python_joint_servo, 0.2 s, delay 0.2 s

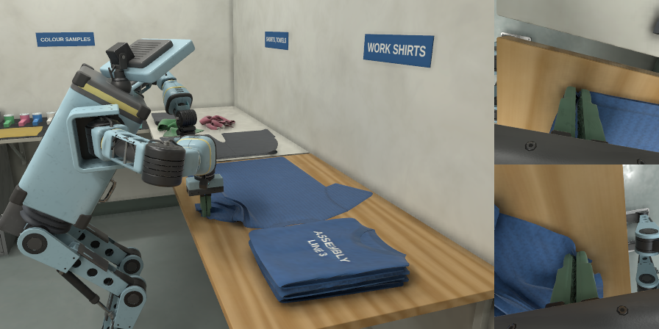R joints 124 71 -104 137 -99 80 -24, 363 -289 14, 1 1 -100, -100 -1 -1, 2. L joints -24 136 38 130 -87 54 -14, 394 231 15, 0 -1 -100, 100 2 0, 5. Torso joints 325. Base. Camera 120 -1558 588, 28 91 -30, 96 -29 -1
right.servo_j([2.168, 1.238, -1.819, 2.390, -1.732, 1.399, -0.419])
right.gripper.move(0.002)
left.servo_j([-0.418, 2.379, 0.669, 2.278, -1.522, 0.950, -0.249])
left.gripper.move(0.005)
torso.move(0.325)
base.move(0.000, 0.000, 0.000)

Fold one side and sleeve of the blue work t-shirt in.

right.servo_j([2.174, 1.242, -1.813, 2.393, -1.723, 1.407, -0.421])
right.gripper.move(0.005)
left.servo_j([-0.417, 2.378, 0.669, 2.270, -1.517, 0.950, -0.259])
left.gripper.move(0.000)
